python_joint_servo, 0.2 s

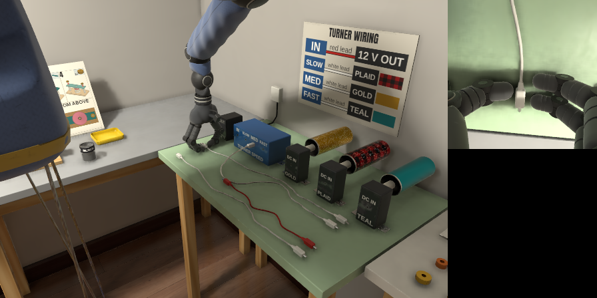R joints 83 -14 -123 67 -58 5 -7, 708 285 2, -1 1 -100, -100 -2 1, 23, tips 0 -23 158, 15 22 160, -15 22 160. Torso joints 860. Base. Camera 54 -701 586, 54 71 -45, 79 -61 -2
arm.servo_j([1.448, -0.237, -2.140, 1.171, -1.020, 0.094, -0.119])
arm.gripper.move(0.023)
arm.move_thumb(0.000, -0.023, 0.158)
arm.move_index(0.015, 0.022, 0.160)
arm.move_middle(-0.015, 0.022, 0.160)
torso.move(0.860)
base.move(0.000, 0.000, 0.000)

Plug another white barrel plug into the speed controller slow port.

arm.servo_j([1.436, -0.241, -2.130, 1.149, -1.032, 0.090, -0.176])
arm.move_thumb(0.000, -0.024, 0.158)
